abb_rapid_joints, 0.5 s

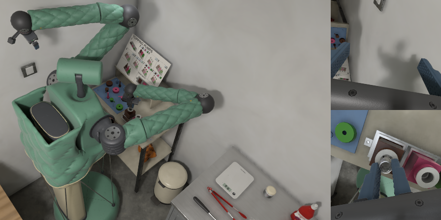R joints 98 19 -113 133 -110 68 -97, 472 76 160, 15 11 -98, 58 -82 0, 19. L joints 134 -14 9 137 -149 -96 -158, 8 363 749, 23 51 -83, -12 86 50, 110. Torso joints 753. Base. Camera -418 -879 1713, 52 38 -76, 72 -68 15
T_ROB_R: MoveAbsJ [98.3,19.3,-113.0,133.4,-110.4,68.2,-96.9], vmax, fine, tool0;
T_ROB_R: g_MoveTo 19.3;
T_ROB_L: MoveAbsJ [133.6,-13.9,9.3,136.5,-148.6,-95.9,-158.0], vmax, fine, tool0;
T_ROB_L: g_MoveTo 110.0;
Set_torso [752.7];
Set_base [0.0,0.0,0.0];

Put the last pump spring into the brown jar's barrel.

T_ROB_R: MoveAbsJ [97.8,19.1,-113.4,133.3,-111.1,68.1,-96.6], vmax, fine, tool0;
T_ROB_R: g_MoveTo 16.6;
Set_base [0.0,0.1,0.0];
